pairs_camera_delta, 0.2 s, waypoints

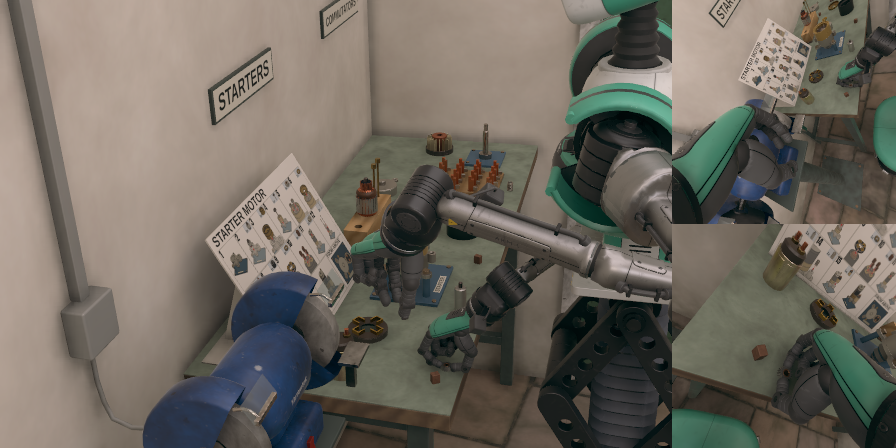R 203 267 1632, 5 90 43, -88 -17 44, 5, tips 17 33 106, 18 62 107, 6 44 67, -9 40 59, -21 40 54. L 82 103 1185, 5 90 44, 37 39 -84, 24, tips 15 -27 124, 23 -67 125, 6 -66 125, -10 -41 66, -21 -39 60. Base. Camera 956, -5 -90 -44

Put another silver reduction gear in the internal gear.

R: position x=+0 y=+0 z=+0 grip=-5 thumb thumb_x=+0 thumb_y=+6 thumb_z=-2 index index_x=+1 index_y=-5 index_z=-2 middle middle_x=+0 middle_y=+0 middle_z=-3 ring ring_x=+0 ring_y=+1 ring_z=-2 little little_x=+0 little_y=+1 little_z=-2 | L: position x=+0 y=+0 z=+0 grip=+1 thumb thumb_x=+0 thumb_y=+0 thumb_z=+0 index index_x=+0 index_y=+0 index_z=+0 middle middle_x=+0 middle_y=+0 middle_z=+0 little little_x=+0 little_y=+0 little_z=+0 | base forward=+0 left=+0 turn_left=+0.0
